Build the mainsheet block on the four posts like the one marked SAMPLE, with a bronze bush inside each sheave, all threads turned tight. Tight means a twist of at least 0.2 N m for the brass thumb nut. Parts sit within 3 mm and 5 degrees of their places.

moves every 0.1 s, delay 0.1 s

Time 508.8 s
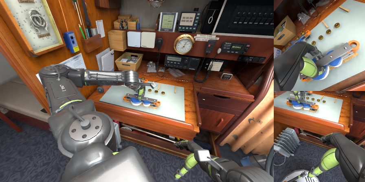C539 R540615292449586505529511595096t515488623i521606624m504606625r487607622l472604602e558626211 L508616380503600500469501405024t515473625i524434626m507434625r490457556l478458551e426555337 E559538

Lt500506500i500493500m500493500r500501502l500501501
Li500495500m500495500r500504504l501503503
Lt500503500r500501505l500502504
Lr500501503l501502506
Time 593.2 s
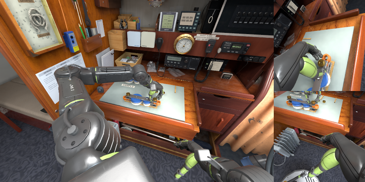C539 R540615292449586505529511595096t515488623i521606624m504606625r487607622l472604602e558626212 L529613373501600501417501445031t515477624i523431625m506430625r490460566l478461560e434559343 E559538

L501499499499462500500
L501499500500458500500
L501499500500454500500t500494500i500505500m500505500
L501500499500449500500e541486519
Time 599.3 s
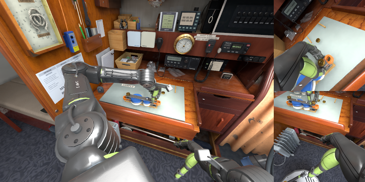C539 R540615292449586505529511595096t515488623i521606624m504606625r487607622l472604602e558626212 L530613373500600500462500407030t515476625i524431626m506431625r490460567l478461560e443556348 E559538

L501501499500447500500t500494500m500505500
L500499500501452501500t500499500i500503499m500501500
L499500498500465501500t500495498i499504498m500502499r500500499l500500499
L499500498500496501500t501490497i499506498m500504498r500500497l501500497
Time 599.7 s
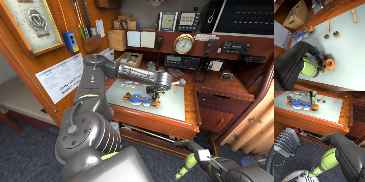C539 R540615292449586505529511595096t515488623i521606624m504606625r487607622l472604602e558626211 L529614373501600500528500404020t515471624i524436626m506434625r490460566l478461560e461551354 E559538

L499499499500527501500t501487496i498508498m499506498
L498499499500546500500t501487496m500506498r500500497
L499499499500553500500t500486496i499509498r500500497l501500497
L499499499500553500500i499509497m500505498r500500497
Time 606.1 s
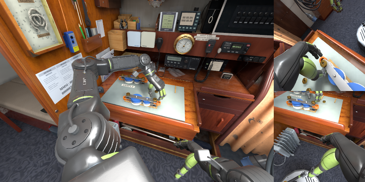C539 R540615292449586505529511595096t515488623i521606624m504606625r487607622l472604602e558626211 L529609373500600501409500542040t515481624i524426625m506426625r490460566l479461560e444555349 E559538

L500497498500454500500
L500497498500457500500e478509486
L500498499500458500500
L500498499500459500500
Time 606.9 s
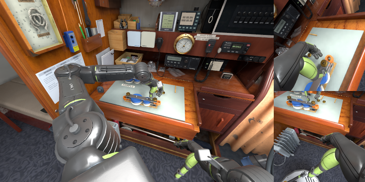C539 R540615292449586505529511595096t515488623i521606624m504606625r487607622l472604602e558626212 L529608373500600500428500431040t515481624i524426625m506426625r490460566l479461560e435558344 E559538

hold
hold
hold
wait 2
L500500499500500501500
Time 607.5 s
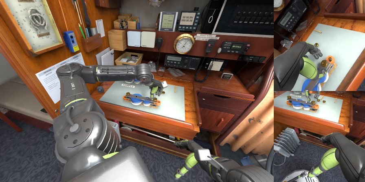C539 R540615292449586505529511595096t515488623i521606624m504606625r487607622l472604602e558626212 L529608373501600500432501427040t515481624i524426625m506426625r490460566l479461560e436558344 E559538

hold
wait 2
L500500499t500499500i500499500m500501499
L501501500t500494499i500502500m500503499r500500499l500500499
L501504500t500498500m500502500r499500500l500501500
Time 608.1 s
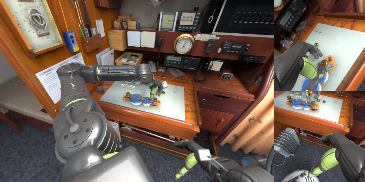C539 R540615292449586505529511595096t515488623i521606624m504606625r487607622l472604602e558626212 L529609373500600500432500427039t515480624i524426625m506426625r490460566l479461560e436558345 E559538

L500506500t500496500i500501500r500500499l500500499
L500507499t500499501i500503501m500502501r500500501l500500501
L500508499t500496500i500501500m500502500r500500499l500499500
L500506499t500500501i500503500r500500501
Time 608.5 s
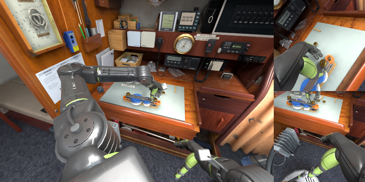C539 R540615292449586505529511595096t515488623i521606624m504606625r487607622l472604602e558626212 L529612373500600500432500427033t515476624i524428625m506429625r490460566l479461559e437558345 E559538

L500503499t500495499i500503499m500503499r500500499l500500499
Lt500501500i500501500m500501500r500500501l500501500
hold
Lt500497501i500503501m500504501
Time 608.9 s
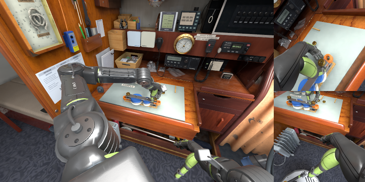C539 R540615292449586505529511595096t515488623i521606624m504606625r487607622l472604602e558626212 L529613373500600500432500427029t515475624i524430625m506431625r490460566l478461559e437558345 E559538

Lt500496500
Lt500495500i500505500m500505500
Lt500498499i500502499m500501499r500500499
Lt500494499i500503499m500503499l501499499
Lt501488497i499506499m500505498r500500497l501499498
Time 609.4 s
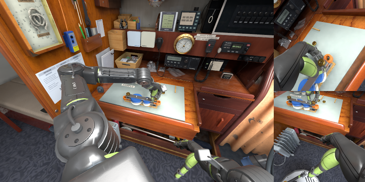C539 R540615292449586505529511595096t515488623i521606624m504606625r487607622l472604602e558626212 L529613373500600500432500427019t515469624i524435625m506436625r490460565l479461559e437558345 E559538

Lt501483495i499508498m500508497r500500497l501499497
Lr500500497
Lt501484495i499508497m500508497r500500497l500500498
Li499508498r500500497l500500498
Lr500500497l500500498
Lr500500497l501499498
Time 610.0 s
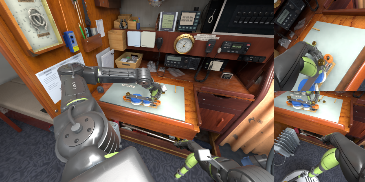C539 R540615292449586505529511595096t515488623i521606624m504606625r487607622l472604602e558626212 L529613373500600500432500427017t515469624i524436625m506437625r490460561l479460555e437558345 E559538

hold
Li499507498m500507498r500499497l500499498
L501498499t501485496m500506498l500500498
Lt501486496i499506498l500500498
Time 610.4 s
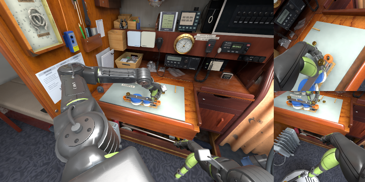C539 R540615292449586505529511595096t515488623i521606624m504606625r487607622l472604602e558626212 L529613373500600500432500427017t515469624i524437625m507437625r490459558l479459552e437558345 E559538

Lt501487496r500499499l500499499
Lt501488497i499505499m499505498
Lt501489497r499499499l500499499
L501498499501506500500t501490497i499504499m500504498r499499499
L501498500501516500500
L501499500500525500500t501491498i499503499m500503499r500498499
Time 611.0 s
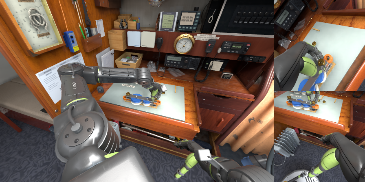C539 R540615292449586505529511595096t515488623i521606624m504606625r487607622l472604602e558626212 L529613373500600501427500432017t516469624i524437625m506437625r490458556l478458551e436558344 E559538

L501499499500529500500
L501498499500531499500t500489497i499504499m500503499r500499500
L501498499500531500500
L501499499500532500500t500490497
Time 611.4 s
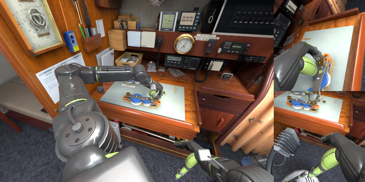C539 R540615292449586505529511595096t515488623i521606624m504606625r487607622l472604602e559626212 L530613373500600500405500468018t516470624i523436625m506437625r490457556l478458551e435558344 E559538

L501499498500533500500
L501498498500534500500
L501498498500537500500
L501499498500541500500
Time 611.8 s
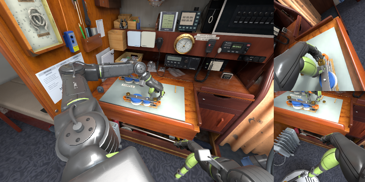C539 R540615291449586505529511595096t515488623i521606624m504606625r487607622l472604602e558626211 L530613373500600500401500516018t516470624i523436625m506437625r490457556l478458551e441557347 E559538

L501499498500546500500t500489497
Re499500501 L501498498500550500500m500504499e543492516
L501499498500553500500t500488497
L501498498500550500500
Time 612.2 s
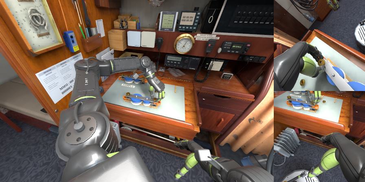C539 R540615291449586505529511595096t515488623i521606624m504606625r487607622l472604602e558626211 L530613373501600501434500575018t516470624i523436625m506437625r490457556l478458551e458554353 E559538

L500499497500545501500t499489497
L500498497500522501500t499494498i500502499m500502499
L500498498500490501500t499500500i500499500m500499500
L499497498500463501500t500502500i500498500m500497500
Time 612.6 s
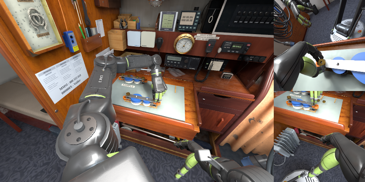C539 R540615291449586505529511595096t515488623i521606624m504606625r487607622l472604602e558626211 L530613373501600500473500596018t516470624i524436625m506438625r490457556l478458551e465554355 E559538

L498497498501448501500t500503500i500496500m500495500
L498498498501445500500t501505500i500495500m500493500r500501502l500501501
L499498498500446499500t500504499m500495500r500503504l501502505
L499498499500449499500t499503500r500501505l500501504
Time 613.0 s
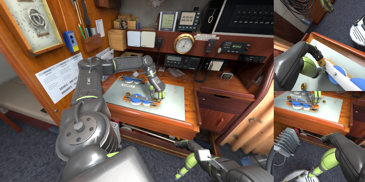C539 R540615292449586505529511595096t515488623i521606624m504606625r487607622l472604602e558626212 L530613373500600501411500545030t516476625i524431625m506431625r490458558l478459552e446556349 E559538

L499499499500454500500t499501500r500501503l501502504
L500499499500460500500t499500500r500500502l500501504
L501499499500464500500r500500502l501501504e485505491
L500499499500465500500r500500502
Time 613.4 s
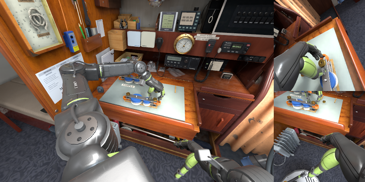C539 R540615292449586505529511595096t515488623i521606624m504606625r487607622l472604602e558626212 L530613373500600501400500492031t515477624i524430625m506430625r490459561l478461557e436557344 E559538

L500499499500465500500r500500502
L500499498500465500500r500500502l500500501
L500499498500464500500r500500502
L501498500500461500500r500500502
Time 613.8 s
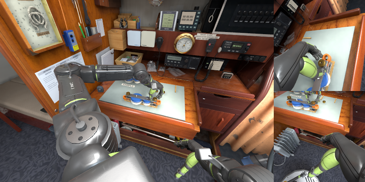C539 R540614292449586506529511595096t515488623i521606624m504606625r487607622l472604602e558625212 L529612373500600500417500444031t515477624i524430625m506430625r490459564l479461559e435557344 E559538

L501499500500457500500
L501500500501453500500t500495500i500505500m500505500r500501501e530495516
Re500497498 L501500500501448500500e541490519
L501500499500448500500i500505500m500505500
